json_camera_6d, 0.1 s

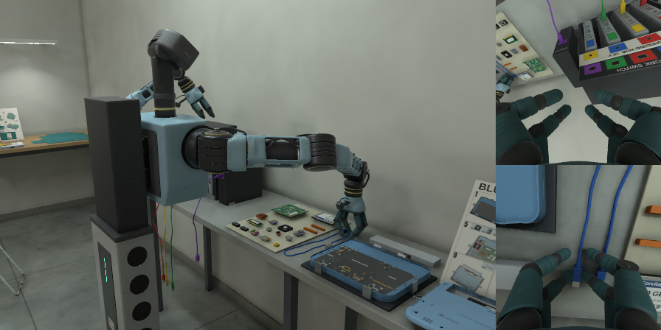R 351 233 1329, -3 98 19, -70 -16 69, 20, tips 19 -18 131, 19 18 131, -19 10 131, -19 -15 131. L -169 -204 1621, 51 78 36, -32 -22 92, 37, tips 19 26 111, 19 -26 111, -19 -19 131, -19 18 131. Base. Camera 1324, -1 -97 -24
{"right": {"position": [0.351, 0.233, 1.329], "rotation": [-0.710, 0.113, -0.695, -0.703, -0.161, 0.692], "gripper": 0.020, "thumb": [0.019, -0.018, 0.131], "index": [0.019, 0.018, 0.131], "middle": [-0.019, 0.010, 0.131], "ring": [-0.019, -0.015, 0.131]}, "left": {"position": [-0.169, -0.204, 1.621], "rotation": [-0.799, 0.586, -0.135, -0.318, -0.221, 0.922], "gripper": 0.037, "thumb": [0.019, 0.026, 0.111], "index": [0.019, -0.026, 0.111], "middle": [-0.019, -0.019, 0.131], "ring": [-0.019, 0.018, 0.131]}, "base": [0.000, 0.000, 0.000]}

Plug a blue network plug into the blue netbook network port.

{"right": {"position": [0.366, 0.234, 1.336], "rotation": [-0.710, 0.104, -0.697, -0.703, -0.159, 0.693], "gripper": 0.020, "thumb": [0.019, -0.018, 0.131], "index": [0.019, 0.018, 0.131], "middle": [-0.019, -0.008, 0.121], "ring": [-0.019, 0.003, 0.125]}, "left": {"position": [-0.169, -0.204, 1.621], "rotation": [-0.799, 0.586, -0.135, -0.318, -0.221, 0.922], "gripper": 0.037, "thumb": [0.019, 0.027, 0.112], "index": [0.019, -0.026, 0.111], "middle": [-0.019, -0.018, 0.131], "ring": [-0.019, 0.018, 0.131]}, "base": [0.000, 0.000, 0.000]}
